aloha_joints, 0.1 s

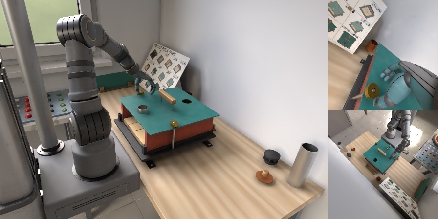R joints -93 17 -42 108 -31 52 92, 373 289 164, 0 0 -100, 94 -34 0, 46, tips 5 10 104, 18 68 106, 3 69 106. Torso joints 515. Base. Camera -42 -590 601, 45 75 -48, 87 -50 4
[-1.629, 0.295, -0.731, 1.885, -0.543, 0.911, 1.604, 0.57, 0.005, 0.010, 0.104, 0.018, 0.068, 0.106, 0.003, 0.069, 0.106, 0.515, 0.000, 0.000, 0.000]

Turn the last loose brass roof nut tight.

[-1.653, 0.306, -0.715, 1.870, -0.536, 0.938, 1.632, 0.64, 0.011, 0.005, 0.105, 0.018, 0.068, 0.106, 0.003, 0.069, 0.106, 0.515, 0.000, 0.000, 0.000]
